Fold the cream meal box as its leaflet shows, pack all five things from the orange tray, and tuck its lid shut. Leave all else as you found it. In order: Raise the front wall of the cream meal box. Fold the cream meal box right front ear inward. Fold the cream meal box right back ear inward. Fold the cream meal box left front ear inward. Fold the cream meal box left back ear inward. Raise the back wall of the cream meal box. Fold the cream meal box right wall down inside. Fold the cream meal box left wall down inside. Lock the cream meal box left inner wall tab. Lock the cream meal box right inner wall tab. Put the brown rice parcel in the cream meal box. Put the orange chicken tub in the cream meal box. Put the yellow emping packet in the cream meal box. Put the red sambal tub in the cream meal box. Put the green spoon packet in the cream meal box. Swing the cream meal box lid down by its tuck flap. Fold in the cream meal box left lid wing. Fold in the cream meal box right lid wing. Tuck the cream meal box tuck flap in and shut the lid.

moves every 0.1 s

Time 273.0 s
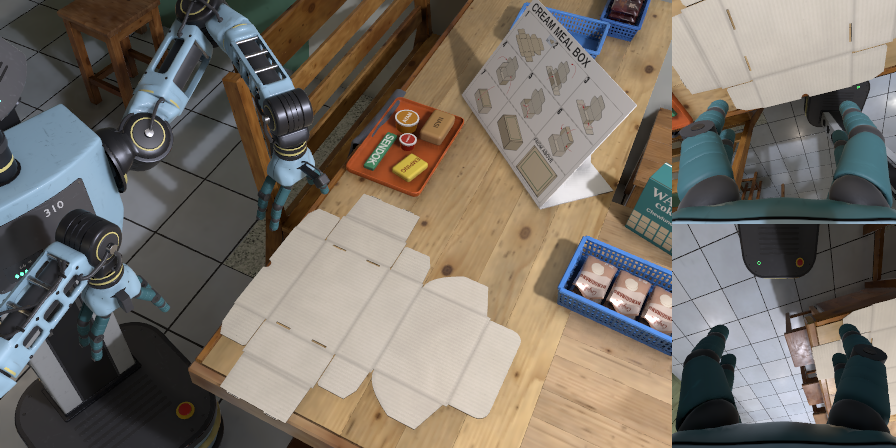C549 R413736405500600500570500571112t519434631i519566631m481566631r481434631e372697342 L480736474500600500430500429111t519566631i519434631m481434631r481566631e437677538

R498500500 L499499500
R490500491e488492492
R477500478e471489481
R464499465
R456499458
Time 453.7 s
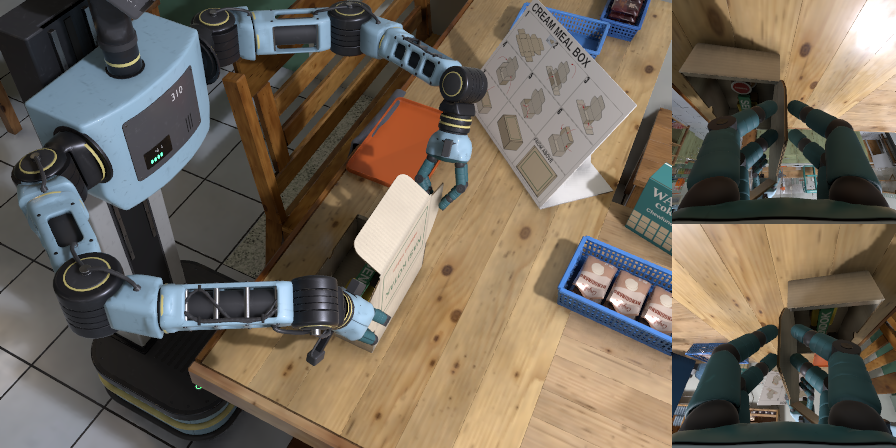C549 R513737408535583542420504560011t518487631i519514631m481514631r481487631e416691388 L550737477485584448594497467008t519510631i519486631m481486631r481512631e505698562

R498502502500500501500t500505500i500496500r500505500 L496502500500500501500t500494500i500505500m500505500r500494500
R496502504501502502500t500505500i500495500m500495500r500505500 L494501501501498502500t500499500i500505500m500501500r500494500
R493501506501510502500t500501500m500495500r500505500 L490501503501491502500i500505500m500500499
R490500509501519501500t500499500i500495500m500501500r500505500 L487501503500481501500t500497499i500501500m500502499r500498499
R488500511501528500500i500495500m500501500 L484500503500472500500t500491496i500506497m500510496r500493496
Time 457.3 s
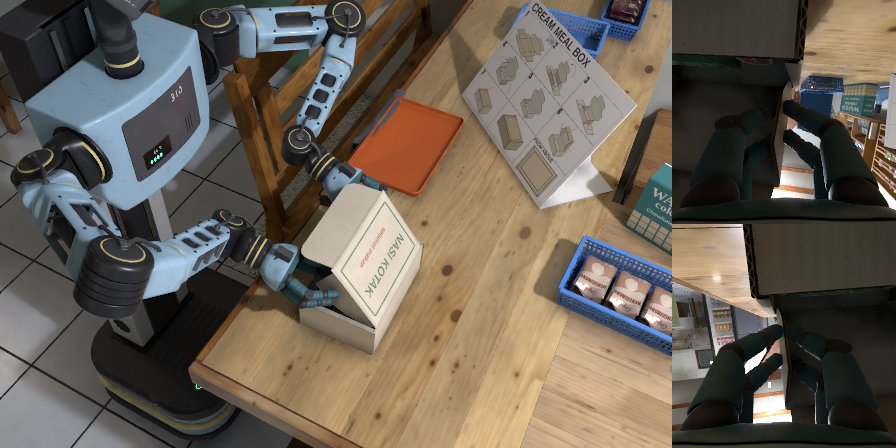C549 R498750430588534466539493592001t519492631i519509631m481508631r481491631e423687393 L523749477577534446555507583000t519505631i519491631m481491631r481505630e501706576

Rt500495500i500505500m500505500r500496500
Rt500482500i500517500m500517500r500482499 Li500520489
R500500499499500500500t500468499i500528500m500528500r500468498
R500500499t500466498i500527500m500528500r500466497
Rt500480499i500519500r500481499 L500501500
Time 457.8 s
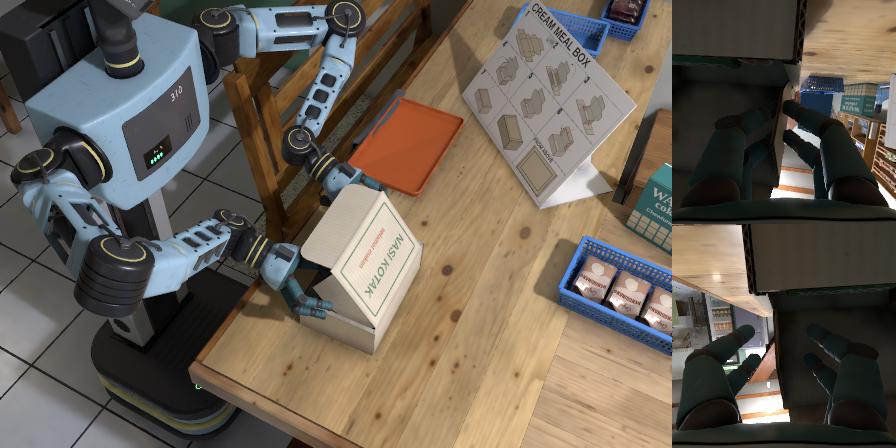C549 R498750430588534466538494592060t519458630i519534631m481535632r481460630e423687393 L523749477577534446555507583000t519505631i519491631m481491631r481505630e501706575

Rt500496500r500494500
hold
Rt500504501
R498499500
R492497501499498500500e492505493
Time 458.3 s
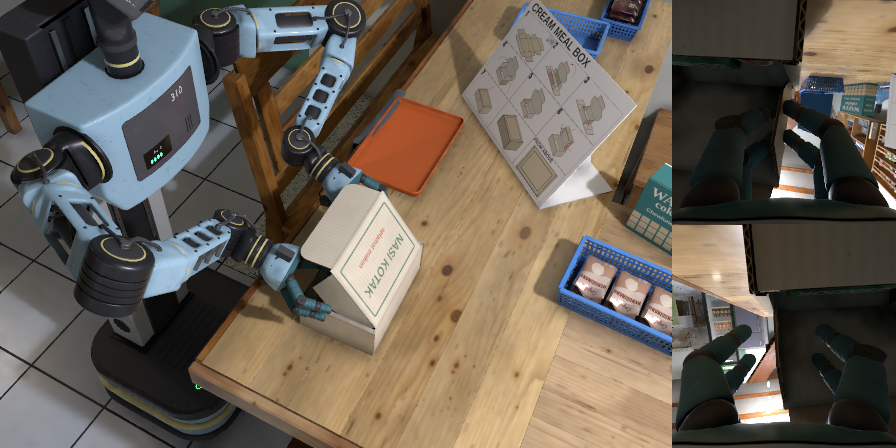C549 R498750430588534466538494592065t519459631i519540631m481541631r481459631e423687393 L523749477577534446555507583000t519505631i519491631m481491631r481505630e501706575

R485495503498497500500e486510488
R476492507498496500500e481516485
R471490508497496502500e480512486
R468492499490494511500e471501482
R469495485481490522500e458493479
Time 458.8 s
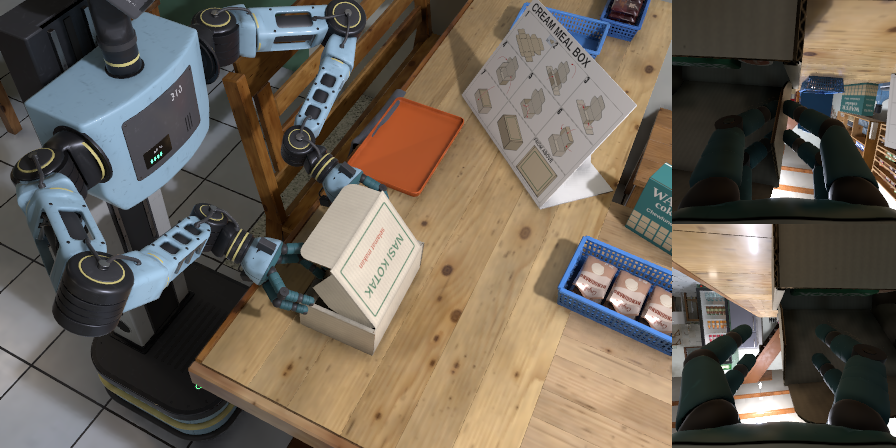C549 R489747432587537469533502594065t519459631i519541631m481541631r481459631e416690388 L523749477577533446555507583000t519505631i519491631m481491631r481505630e501705575

R471496474475485531500e446487478 Lt499489494i500521488
R474493468473481535500e439483480
R482484468474477537500e444474488
R490474471476475537500 Lr500484492
R500465477478472536500
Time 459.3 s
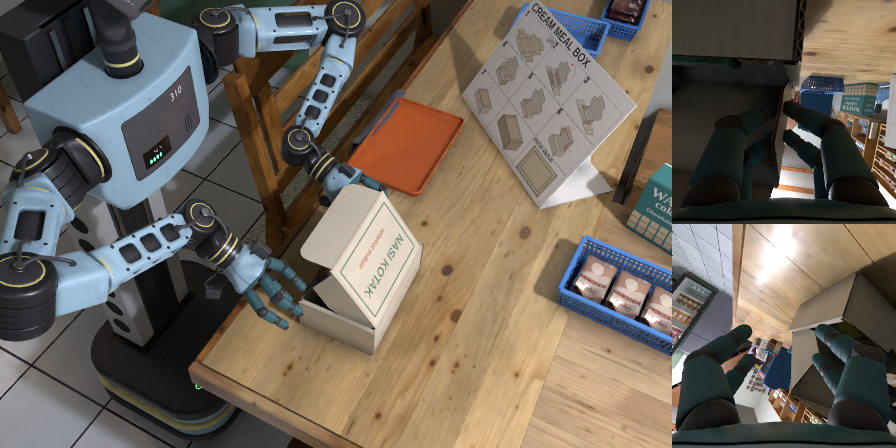C549 R481743420571565472496544590065t519459631i519541631m481541631r481459631e395683381 L523749477577533446555507583000t518505631i519491631m481491631r481505630e501706575

R508459485480470536500
R514456494482468535500
R519455503484466534500
R521456509487465534500
R523458515489464532500
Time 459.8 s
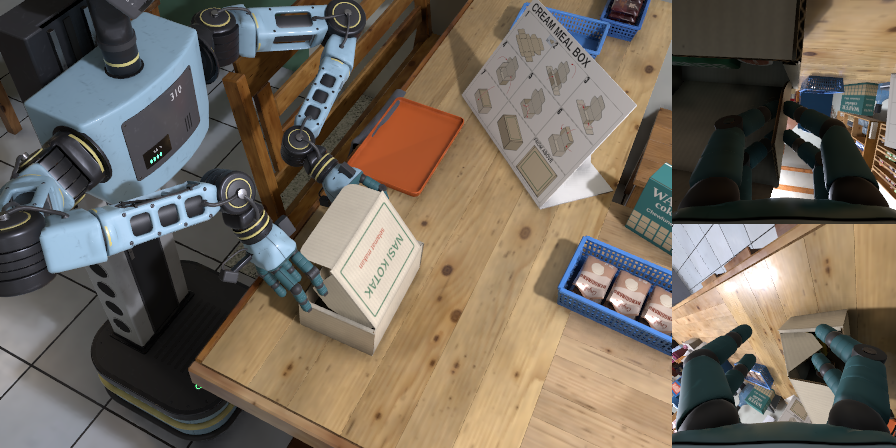C549 R486728418545587479438547563065t519459631i519541631m481541631r481459631e397667387 L523749477577533446555507583000t518505631i519491631m481491631r481505630e501706575

R527463527493469526500
R531470542496477518500
R535481557498486510500e555485542
R537491568e556489548
R537498574e554493553
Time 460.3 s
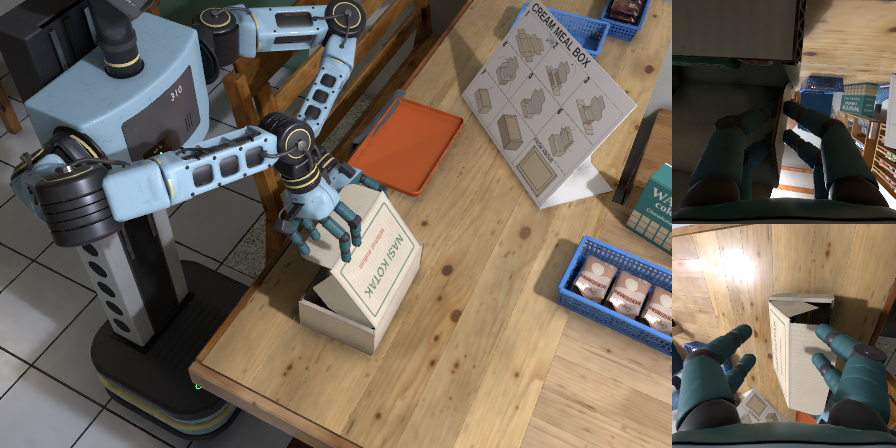C549 R499719436530594484416534542065t519459631i519541631m481541631r481459631e416660401 L523749477577533446555507583000t518505631i519491631m481491631r481505630e501706575

R536504574e551499554
R529511561
R521517545
R512519525
R505517511
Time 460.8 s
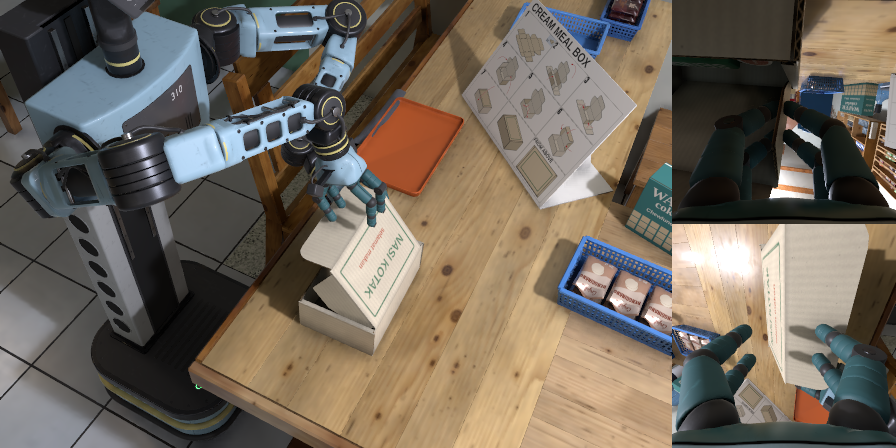C549 R509723456530594484416534542065t519459631i519541631m481541631r481459631e432661418 L523749477577533446555507583000t518505631i519492631m481491631r481505630e501705575

R501512503
hold
hold
hold
hold
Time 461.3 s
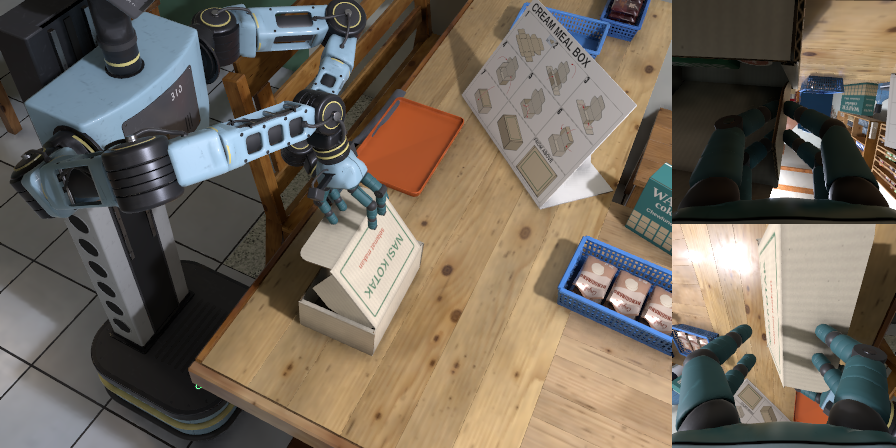C549 R509726457531594484416534542065t519459631i519541631m481541631r481459631e433662418 L523749477577533446555507583000t518505631i519492631m481491631r481505630e501705575

R496501501 Lt500491496i500516491m500514493r500488494
R493502502500499500500 L499500500t500497499i500506498m500505498r500496499
R493502502 L490499503501499499500t500501500i500499500m500499500r500501500
R495502501 L481496507502498499500t500503500i500497500m500497500r500503500
L475494510504499499500t500505500i500495500m500495500r500505500
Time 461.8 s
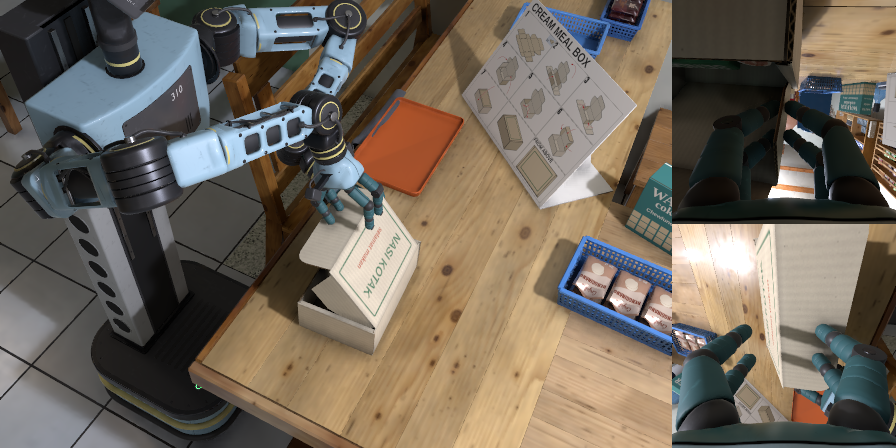C549 R508727458531594485416534541065t519459631i519541631m481541631r481459631e433662418 L520749478578534447554506584002t518508631i519489631m481488631r481507631e501706575

R498501500 L475492511508502501500t500518499i500483499m500483499r500519499
R498501500 L484494512518511506500t500529499i500473500m500473500r500531499
R498502500 L493497513527521511500t500533500i500466500m500466500r500536500
Rm500501500 L497496518532528514500t500524500i500476500m500477500
R498502500 L498494524531533514500
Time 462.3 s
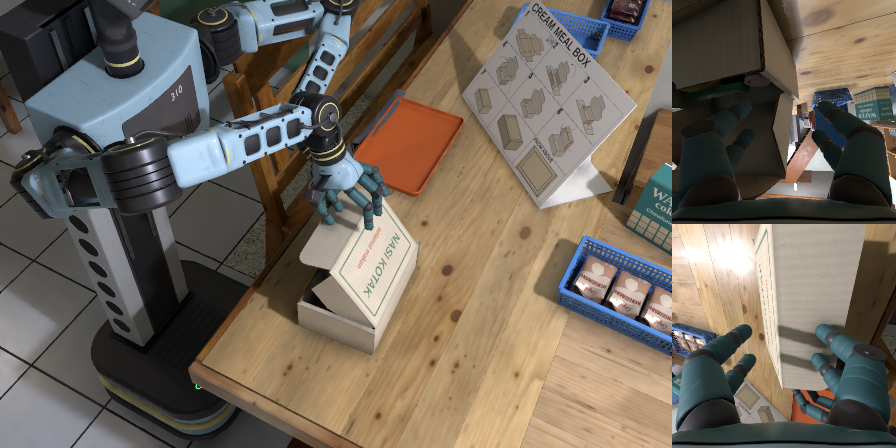C549 R508727458531594485416534541065t519459631i519541631m481540631r481459631e433662418 L515749484562557446571489570072t518544631i519456631m481456631r481543631e498699583

R498502500 L502493531527535511500r500506500
R498503500m500502500 L509495535522536509500
R499504499 L519496529518537508500
R500505499 L527496518515539509500
R500507498 L532497504512541509500e510488487
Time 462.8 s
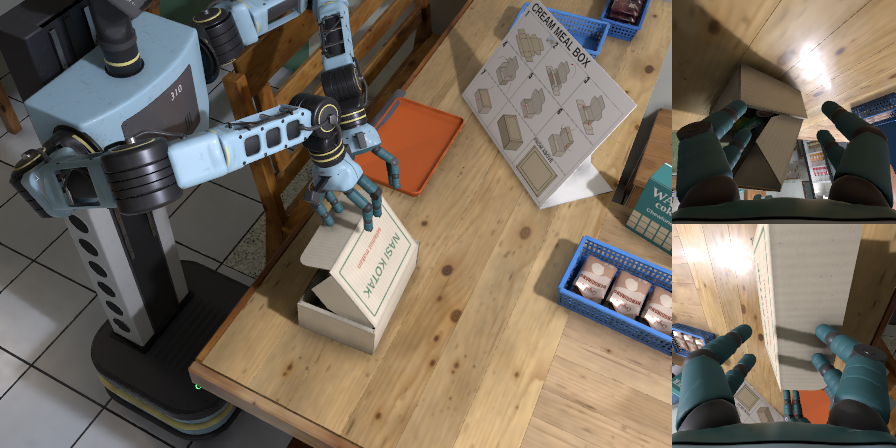C549 R508728458531594485416534541065t519459631i519541631m481541631r481459631e433663417 L520749495526580446596485523078t518547631i519453631m481453631r481547631e487694598

R500508498m500502500 L531499492509543510500e523486470
R499509499e502501502 L525504484505544510500e530490459
R499510499e502502503 L516510477501544510500e533498451
R499510500 L508517469498538509500
R500512499 L503524465496530508500
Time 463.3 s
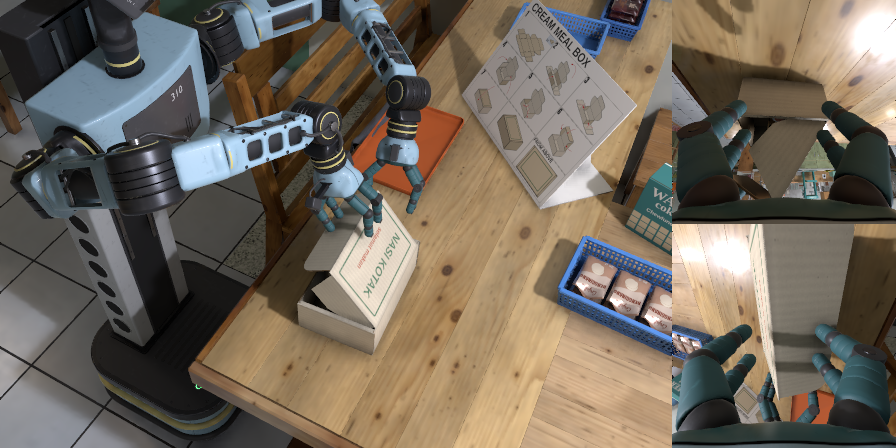C549 R508732458531594485416534541065t519459631i519541631m481541631r481459631e434663418 L528753488483584448594498467078t518547631i519453631m481453631r481547631e498691584

R501514498500500501500 L500525471497519505500
R502515498501500502500 L498523483498510502500
R504516497501500503500 L498519493
R504516497502500504500 L498516498
R505517496503500505500 L499511499
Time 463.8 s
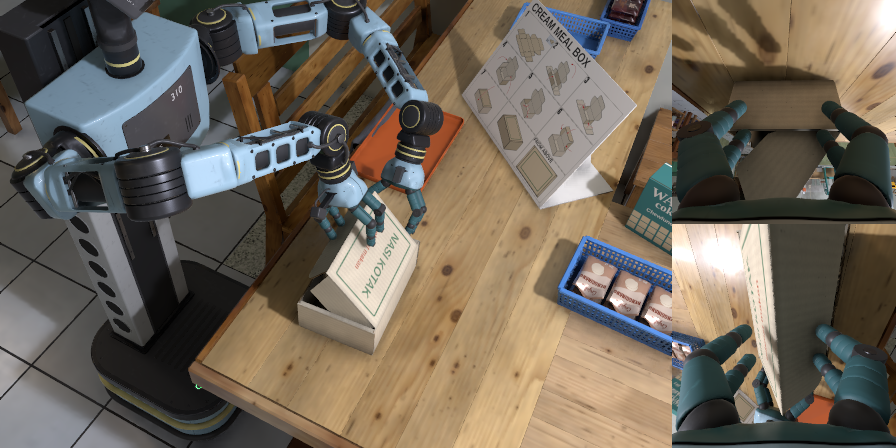C549 R509738457527595486414530542066t519459631i519541631m481542631r481459631e436667418 L528760482475582448590500456078t518547631i519453631m481453631r481547631e502696574

R505518496504500507500m500500501
R506519496504500508500
R505518497504500509500
R503514498504500507500m500498500
hold
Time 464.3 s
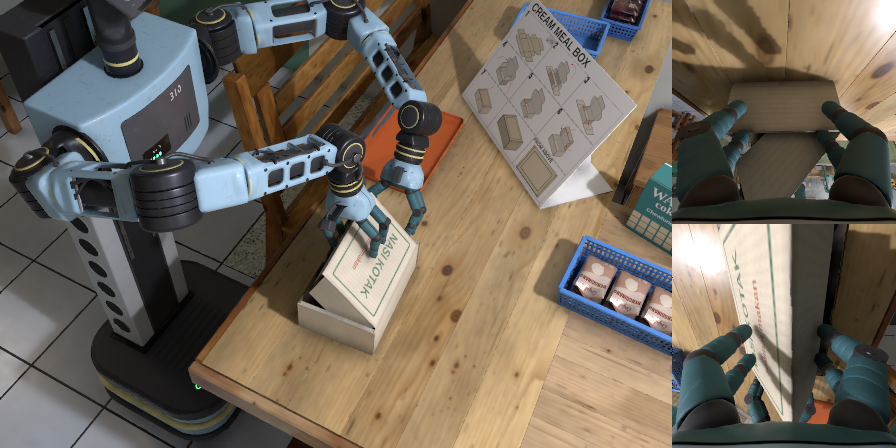C549 R510744456516598492412518543067t519459631i519542631m481543631r481459631e440674419 L528761482476581447590498456078t518547631i519453631m481452631r481547630e502696574

Rm500497500 Lr500500501
Rm500497500
Rm500496500
Ri500498500 Lr500500502
Lm500502501
Rm500496500
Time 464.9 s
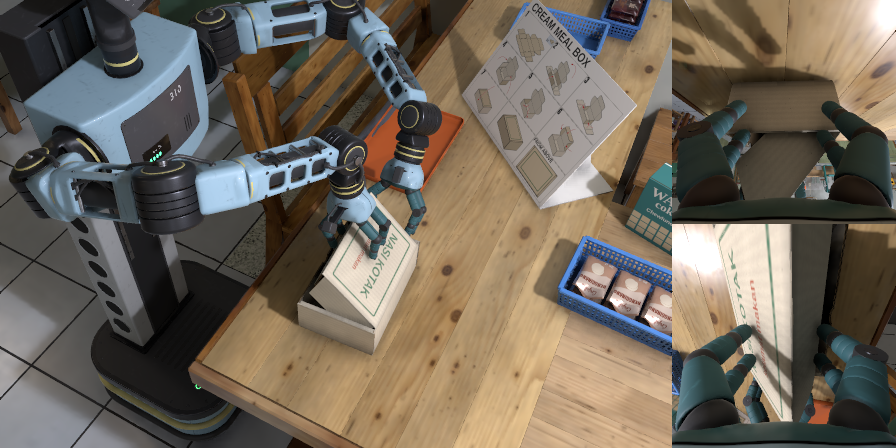C549 R510745457515599493411517543066t519459631i519542631m481542631r481459631e440675419 L528761482476581447590498456078t518547631i519453631m481452631r481547631e502696574

R500502498
R499506499500499501500m500496500 Lm500502500
R497511499501497503500i500498500m500496500e502504501
R495516500e502505500
R494518500e501505498
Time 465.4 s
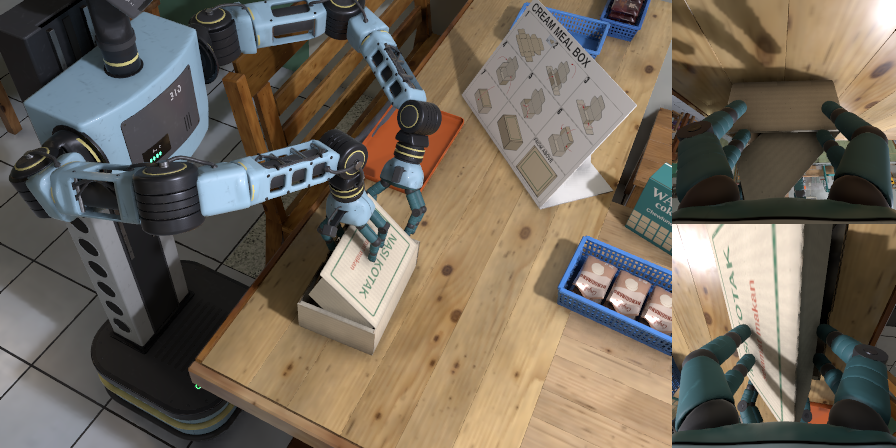C549 R509747457514599493410515541067t519458631i519541631m481542631r481458631e440676419 L528760482476581447590498456078t518547631i519453631m481453631r481547631e502696574

R492519501500499500500m500496500e500503497
R491518501499500498500
R488517502499500496500m500496501r500502501 Lm500502500
R486516503499500496500
R486513502501500502500i500497501m500495501r500503501
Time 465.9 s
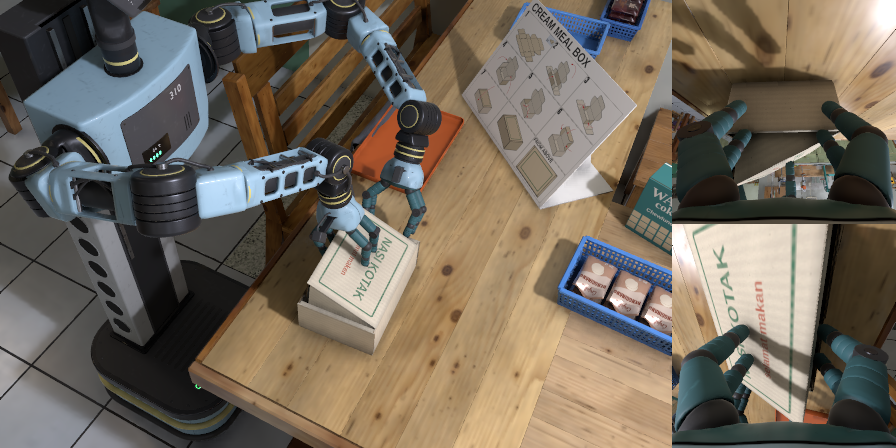C549 R506753458518598492411520540070t519456631i519542631m481542632r481455631e439675417 L528760482476581447590497456078t518547631i519453631m481453631r481547631e502696574

R488510501504500509500i500496500m500496500
R490509501506501513500t500508500i500490500m500492499r500512500 Lr500501500
R492509501506500514500t500508500i500491499m500492499
R494510502505500512500t500509500i500491499m500491499r500514499
R495510502505500509500t500510499i500489498m500489498r500516498
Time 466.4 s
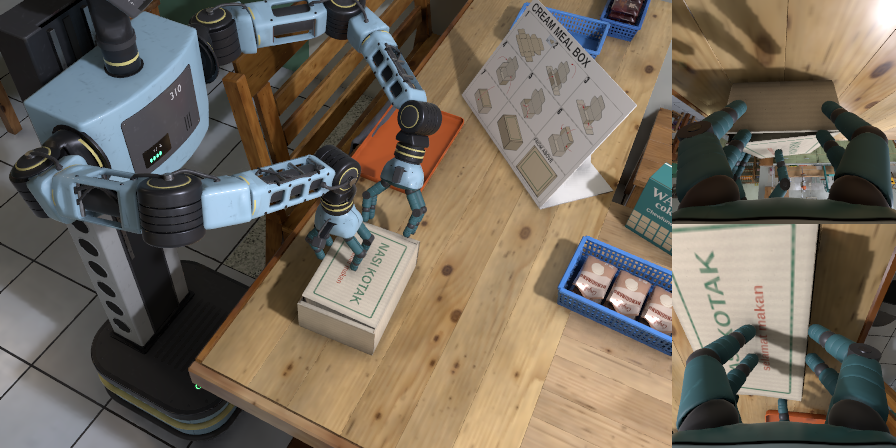C549 R502757459504600498409505541051t519464631i519532631m481532631r481464631e441679416 L528761482476581447590498456078t518547631i519453631m481453631r481547631e502696574

R497510501t500508499i500491499m500492499r500513499
R498509500t500498500i500503500m500503500r500501500
Rt500494501i500508501m500508501r500495501
R499504499500500501500t500493501i500510501m500510501r500492501 Lm500501501
Rt500493501i500508501m500508501 Lr500501501
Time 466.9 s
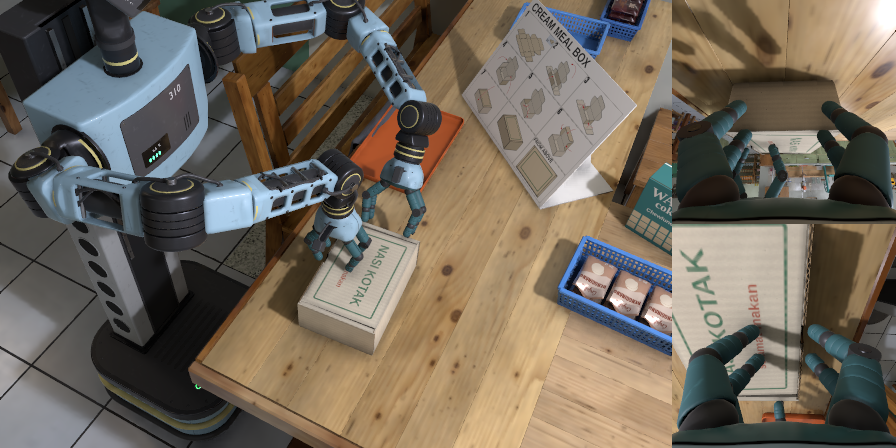C549 R501758459501600500409501542051t519467631i519534631m481534631r481469630e441682417 L528761483476582447589498455078t518547631i519453631m481454631r481548631e502696574

Rr500493500
Ri500504500m500504500
Rt500494501r500493501 Lm500499500
R501502498i500502500m500502500r500494501 L499505499t500506500i500494500m500493500r500506501
R501493498t500491501i500505500m500504500r500492501e499495501 L499497499m500491500r500507501
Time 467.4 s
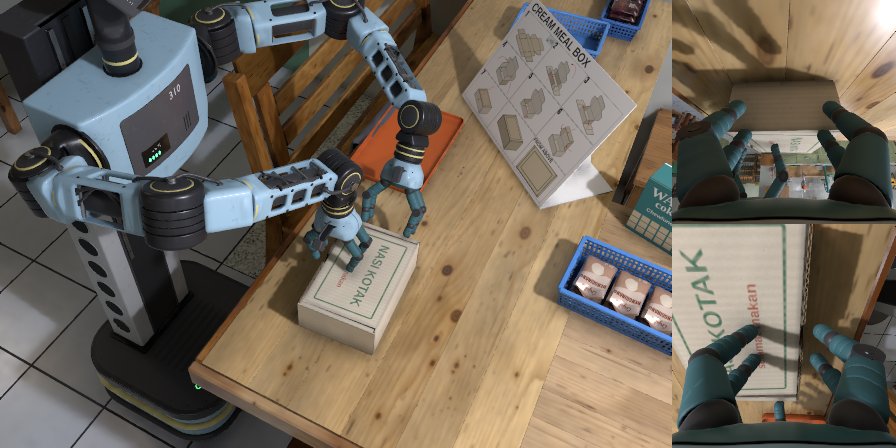C549 R501758459501600499409501542058t519465631i519539631m481539631r481464631e442682417 L527760483475582448589498455083t518550631i519451631m481452632r481548631e502696574

R499482496t500486500i500510500m500510500r500487500e495489498 L499485501m500490500r500508500
R487465484t500485500i500513500m500513500r500485500e484478484 L502465511m500496500r500509500
R471452470i500511500m500511500e470471469 L501444526r500505499
R457448458t500494500e457469457 L495433541m500501499r500500499
R450452449e448474453 L488434552r500498499
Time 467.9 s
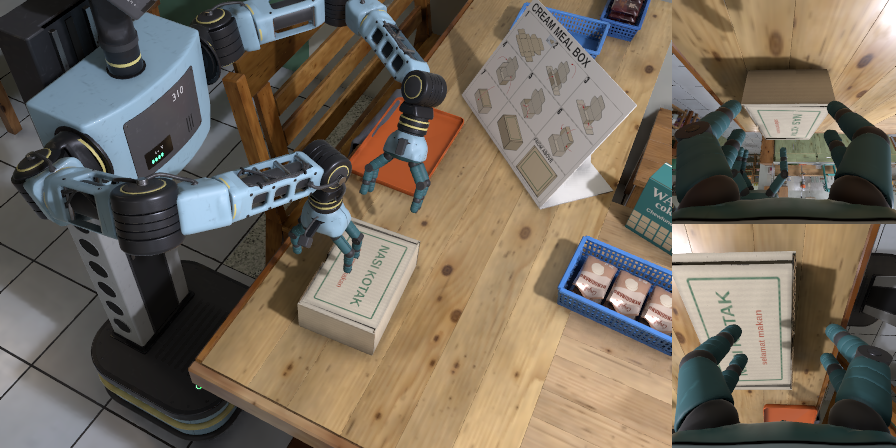C549 R494744450501600500409501542088t519448631i519552631m481552631r481448631e434673409 L528744491475582449590499456089t518553631i519447631m481446631r481555631e499691580

R447460443e442481452 L479443560r500497500
R445468440e437489454 L473454561
R443472438e432495457 L476470546
R444476441e433501464 L484484527
R458483456
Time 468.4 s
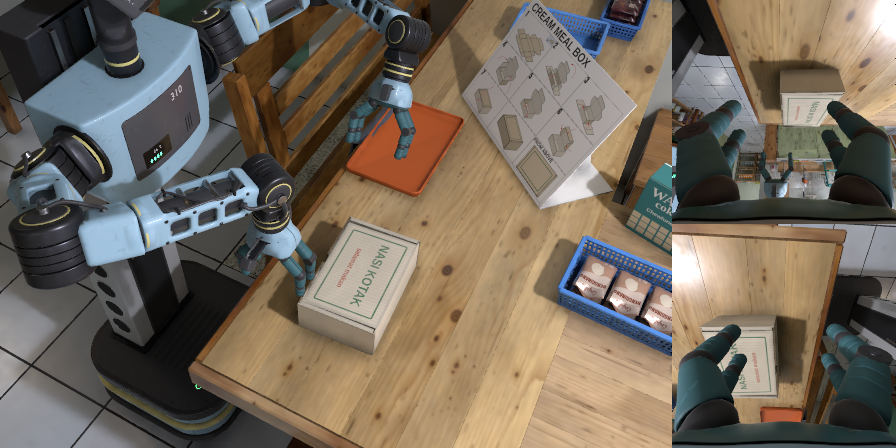C549 R473732427502600500409501542089t519447631i519553631m481552631r481447631e408668391 L520730509476582449590499456089t518553631i519447631m481447631r481553631e488691597

R475491474
hold
hold
hold
L498499501
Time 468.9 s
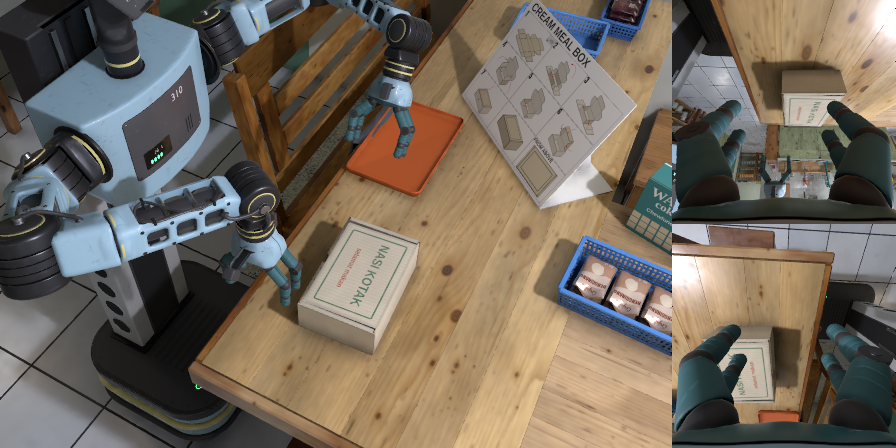C549 R469730423500600500409500542089t519447631i519553631m481552631r481447631e401669388 L520730509475582449590500456089t518553631i519447631m481447631r481553631e488691598

hold
R499500500
hold
hold
hold
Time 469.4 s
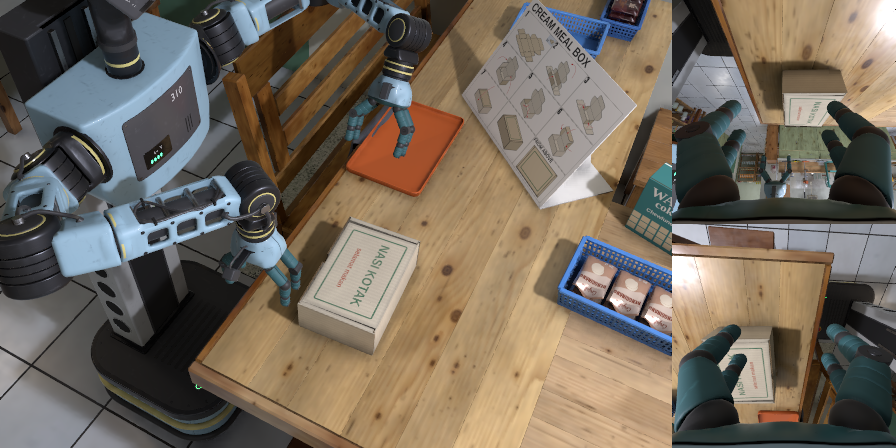C549 R469730423500600500409500542089t519447631i519553631m481552631r481447631e401669388 L520730509475582449590500456089t518553631i519447631m481447631r481553631e488691598

hold
hold
hold
hold
hold
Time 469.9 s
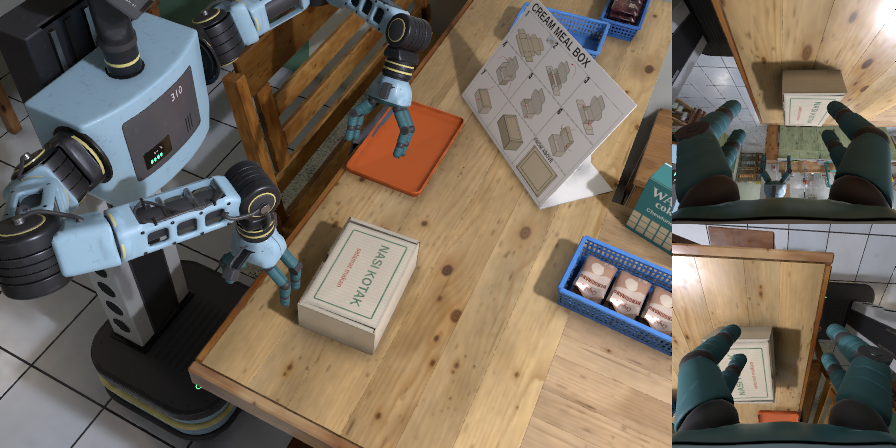C549 R469730423500600500409500542089t519447631i519553631m481552631r481447631e401669388 L520730509475582449590500456089t518553631i519447631m481447631r481553631e488691598

done
